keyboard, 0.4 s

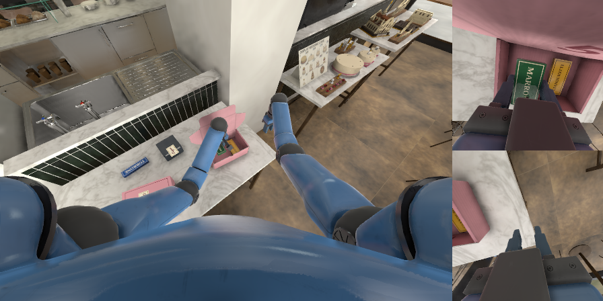R 257 739 573, 0 100 0, 87 0 49, 30. L -46 752 461, -7 99 12, 87 0 49, 54. Base. Head 0 60. Camera 866, 0 87 50, 100 0 0

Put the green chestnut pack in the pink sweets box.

L> f19 x3
